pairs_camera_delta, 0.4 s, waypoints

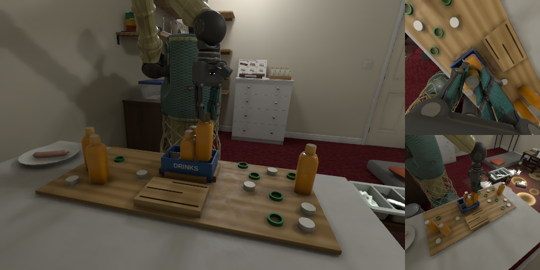R 11 -66 631, -4 94 33, -92 9 -38, 25. Camera 373, 3 -95 -32

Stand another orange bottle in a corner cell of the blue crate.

position x=-1 y=+24 z=+8 rotation rx=-0.6 ry=+0.8 rz=-0.8 grip=-25
